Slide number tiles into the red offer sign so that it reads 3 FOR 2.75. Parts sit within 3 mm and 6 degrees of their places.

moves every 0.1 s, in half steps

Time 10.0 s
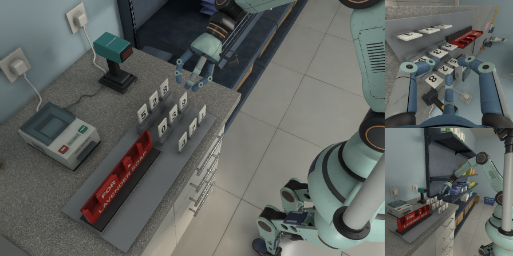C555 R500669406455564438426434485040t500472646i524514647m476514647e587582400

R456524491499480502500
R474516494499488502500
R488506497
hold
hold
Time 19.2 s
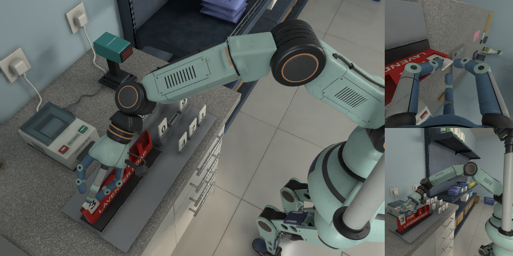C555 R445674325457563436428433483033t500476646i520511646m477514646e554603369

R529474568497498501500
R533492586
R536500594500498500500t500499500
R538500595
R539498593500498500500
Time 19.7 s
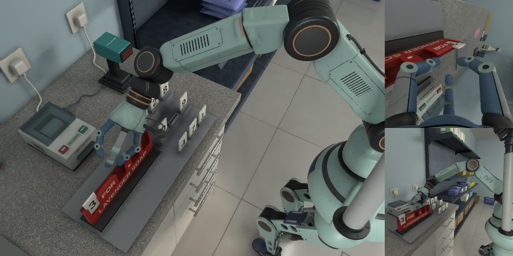C555 R455671348457562435429432482040t500472646i524514647m476514647e561596380

R537498592500496500500
R536500594
R536500594
R537500592500498500500
R538498595
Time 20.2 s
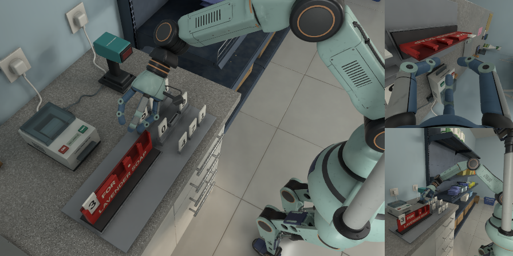C555 R465670373458562434429432481040t500472646i524514647m476514647e567593391

R538498595500498500500
R536500594
R536500594501498498500
R535500591500496500500
R533500584
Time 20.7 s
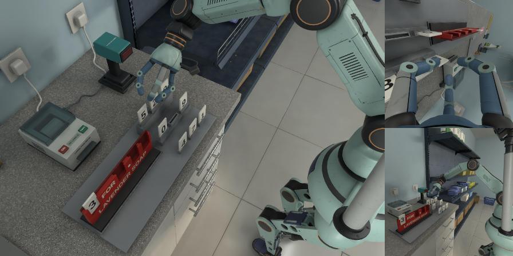C555 R476670399459562433430432480040t500472646i524514647m476514647e570595402

R531500575
R522500554
R512500530
R504498512
hold
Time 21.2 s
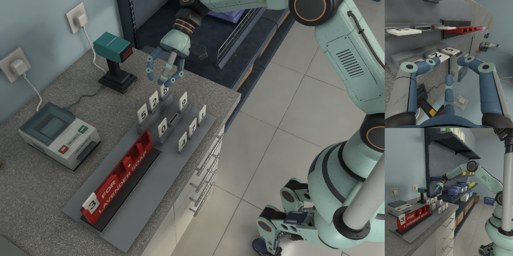C555 R481670412459561432430431480040t500472646i524514647m476514647e572597408

R500500500
hold
R500502500t500504500i496498500m504497500
R498506495500498500500
R494514489t500504500i496498500m504497500
R488526482t500504500i496497500m505497500
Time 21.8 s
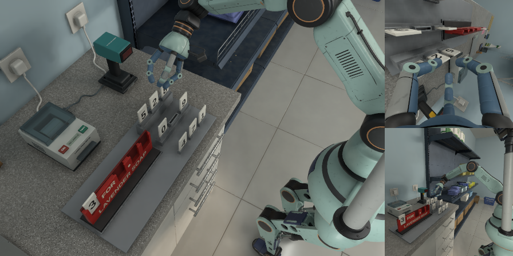C555 R480672410460561432430432479031t500476646i520512647m480512647e571598408

R484536476t500504500i496497500
R485536479t500504500i496497500m505497500
R490530483t500504500i495498500m505497500
R494524489t500504500i495498500m505497500
R495518491t500504500i495498500m505497500
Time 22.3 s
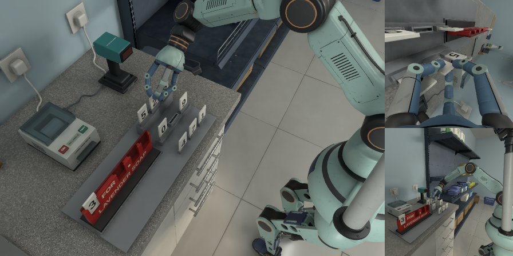C555 R477680406460561432430432479016t500483646i514508647m486508647e568601407

R497510497t500504500i495497500m505497500
Rt500504501i495497500m505497500
Rt500504500i495497499m505497499
Rt500505500i494497499m501500499
Rt500501500
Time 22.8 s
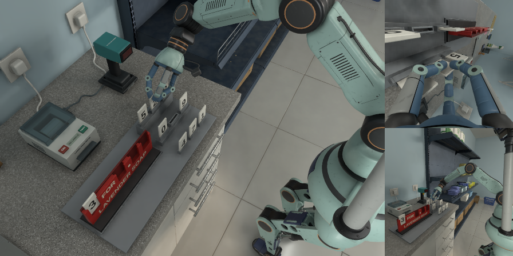C555 R477681405460561432430432479007t500488647i509504647m489507648e567602407

Ri494498500
Rt500508496i490495494m513493494
Rt500516491i482490486m522487486
Rt500521487i475487478m529483478
R500498500t500519488i476488480m528484479
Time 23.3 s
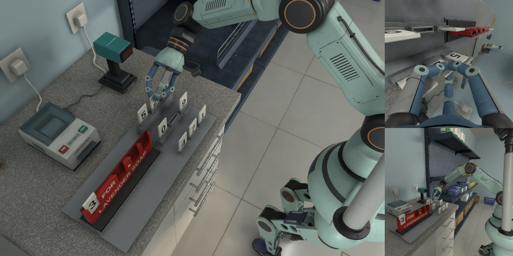C555 R477681405460562432430432479000t500492645i505501645m490505647e567602407

R500488500
R501476498
R504462489
R506454474
R505450450501498498500
